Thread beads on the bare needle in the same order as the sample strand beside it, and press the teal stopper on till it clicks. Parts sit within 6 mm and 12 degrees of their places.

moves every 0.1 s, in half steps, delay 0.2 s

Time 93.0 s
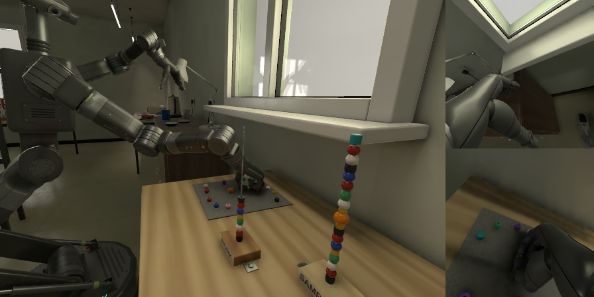C514 R525580409498599514599500510001t518534606i519556608m506543571r490540563l479539557e433541430 L438490504500600500426500433096t515512623i521394624m504394625r487393622l472396602e358460534

R498486499
R497472497m500501498r500501499l500501499
R496446485
R492424471e522474498
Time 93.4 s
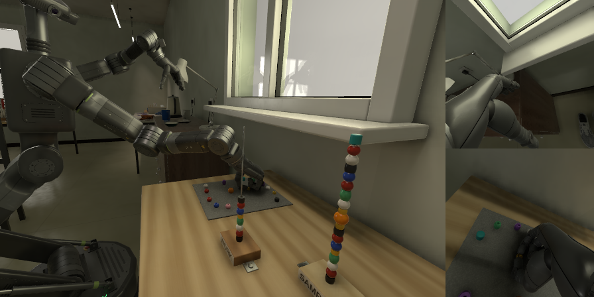C514 R524580409498599514599501510001t518534606i519556608m506544568r490540561l479540555e433541430 L438490504500600500426500433096t515512623i521394624m504394625r487393622l472396602e358460534

R488412449r499501499e530470488
R486416433e534470472
R486416419e539472459
R486420417e539470452
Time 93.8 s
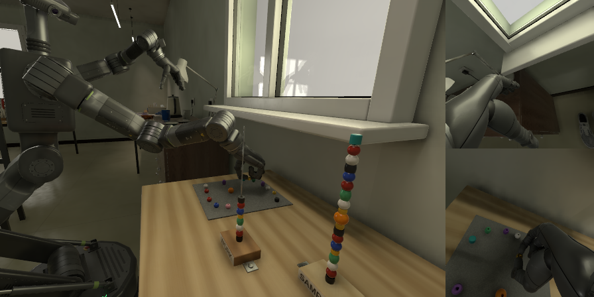C514 R524567403498599514599500510001t518534606i519556608m506545566r490541560l479541554e436537430 L438490504500600500426500433096t515512623i521394624m504394625r487393622l472396602e358460534

R484422415e536468449
R484418415e536460443
R485422419e534458441
R485420419
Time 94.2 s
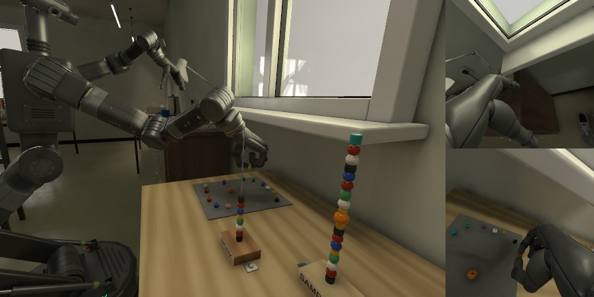C514 R521551386498599514599500510001t518534606i519556608m506545566r490541559l478541554e444531421 L438490504500600500426500433096t515512623i521394624m504394625r487393622l472396602e358460534

R482420418
R482420418
R480420418
R479420421
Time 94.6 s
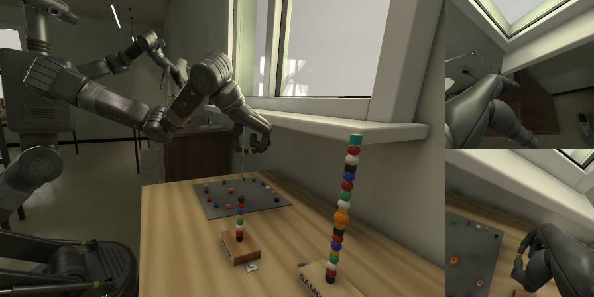C514 R519537371498599514599500510001t518534606i519556608m506545566r490541559l478541554e451522408 L438490504500600500426500433096t515512623i521394624m504394625r487393622l472396602e357460535

R474420418
R472426420
R475444430
R479464444
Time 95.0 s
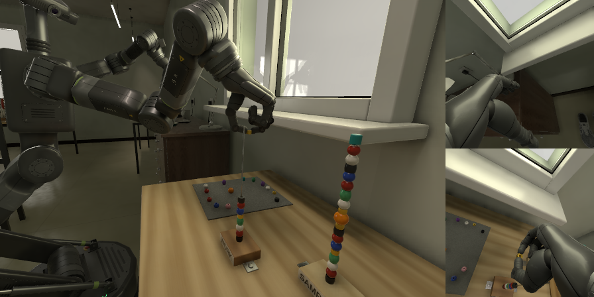C514 R514519352498599514599501510001t518534606i519556608m506545566r490541559l478541554e454511393 L438490504500600500426500433096t515512623i521394624m504394625r487393622l472396602e357460535

R486488464
R491504482
R497508495
hold
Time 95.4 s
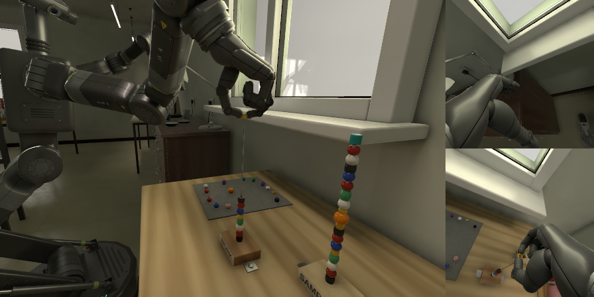C514 R510512340498599514599500510001t518534606i519556608m506545566r490541559l478541554e454504383 L438490504500600500426500433096t515512623i521394624m504394625r487393622l472396602e357460535

hold
hold
R496500501
R498504501
R498506501
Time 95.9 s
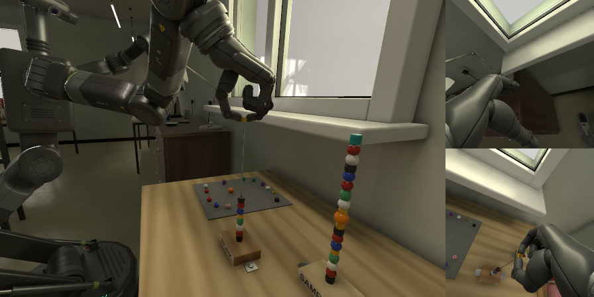C514 R510513339498599514599500510001t518534606i519556608m506545566r490541559l478541554e454505383 L438490504500600500426500433096t515512623i521394624m504394625r487393622l472396602e357460535

R498506501
R496506501
R496506501
R498504501
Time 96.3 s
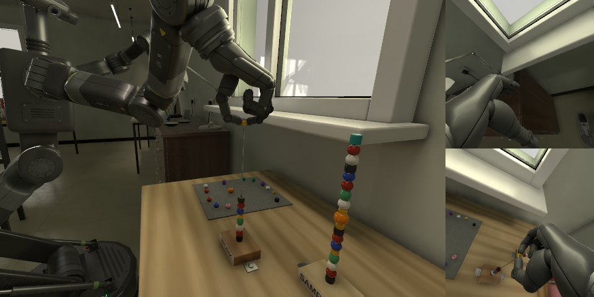C514 R511515339498599514599500510001t518534606i519556608m506545566r490541559l478541554e454506383 L438490504500600500426500433096t515512623i521394624m504394625r487393622l472396602e357460535

hold
R496498501
hold
hold
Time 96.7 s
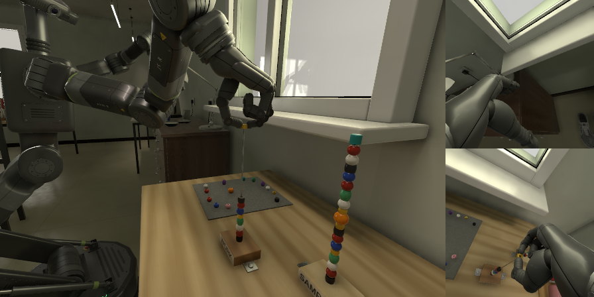C514 R511516339498599514599500510001t518534606i519556608m506545566r490541559l478541554e454507383 L438490504500600500426500433096t515512623i521394624m504394625r487393622l472396602e357460535

hold
R498522499511500501500
R498550499523500500500
R498578499527500501500e496516493
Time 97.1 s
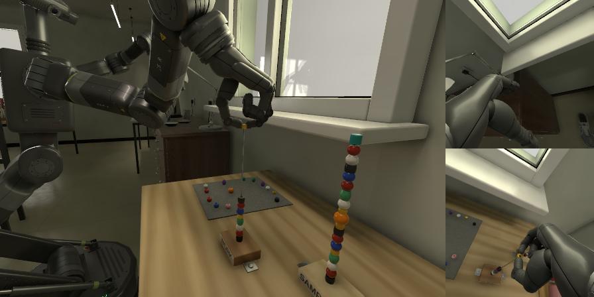C514 R511516339498599514599500510001t518534606i519556608m506545566r490541559l478541554e454507383 L438490504500600500426500433096t515512623i521394624m504394625r487393622l472396602e357460535

R498594499525500502500e493524496
R498602501515500502500
R498596501
R496578501
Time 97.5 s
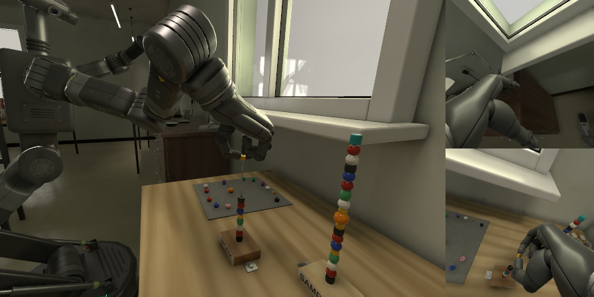C514 R511534340497595532599500510001t518534606i519556608m506545566r490541559l478541554e453510382 L438490504500600500426500433096t515512623i521394624m504394625r487393622l472396602e357460535

R496556501
R498528501
R498508501
hold
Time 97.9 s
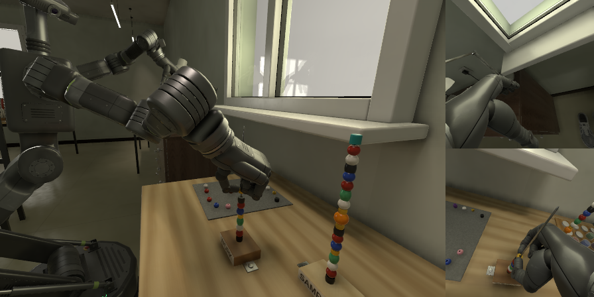C514 R511549340496594533599500510001t518534606i519556608m506545566r490541559l478541554e450518383 L438490504500600500426500433096t515512623i521394624m504394625r487393622l472396602e357460535

hold
R498496499t500502500
R497496495t500501500i500499499
R489494476t500499500i500501500
R477494461i500502500
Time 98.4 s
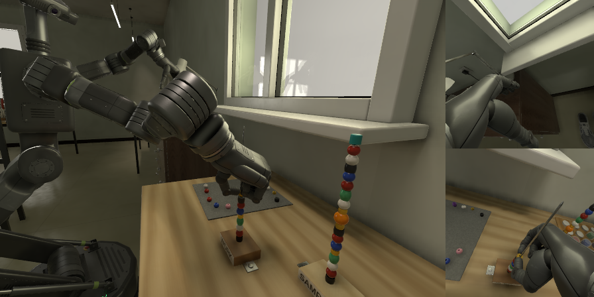C514 R511550340497595532599500510001t518534607i519556608m506545566r490541559l478541554e450518383 L438490504500600500426500433096t515512623i521394624m504394625r487393622l472396602e357460535

R444502459t500498500i500502500
R411514476t500495500i499507500m500499502r500500502l500500501
R402522512t499490501i498511499m500499505r500500503e491544538
R413528548t499489501i498512499m500500506r500500503l500500502e494546564
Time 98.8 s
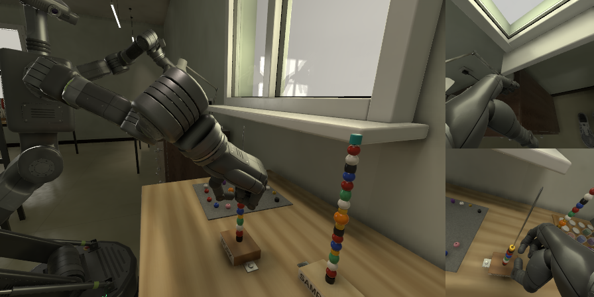C514 R506550333497595532599500510003t518533607i519558608m506545566r490541559l478541554e449519379 L438490504500600500426500433096t515512623i521394624m504394625r487393622l472396602e357460535

R448530582t499494500m500500505r500500503l501498503
R480528603m500500503l501498503
R508526614r500500502l501499503
R518524615498498501500m500500501r500500502l500500502
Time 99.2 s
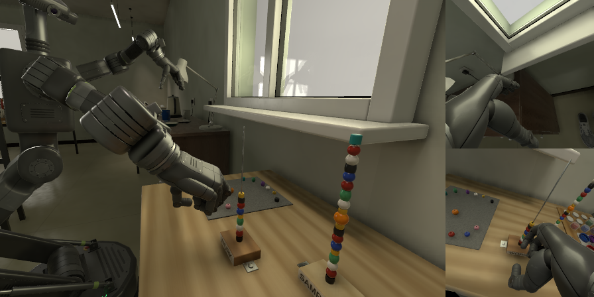C514 R489555340497595532600499510020t517522607i517570608m506544572r490541563l478541556e447528391 L438490504500600500426500433096t515512623i521394624m504394625r487393622l472396602e357460535

R524522612
R527518609r500499501e482504594
R529518608e479498591
R531518608500500500500e473498586
